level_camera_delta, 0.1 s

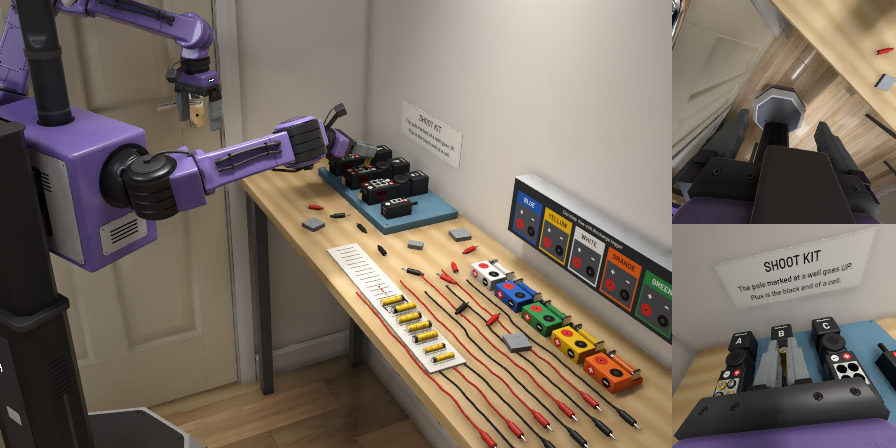R 94 703 1694, 84 36 40, 43 0 -90, 13. L -321 597 1614, 0 100 0, 81 0 -58, 94. Base. Camera 823, 1 48 88, 100 -1 0

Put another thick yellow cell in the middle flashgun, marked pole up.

R501504500502500496487 L500500500 B500500500
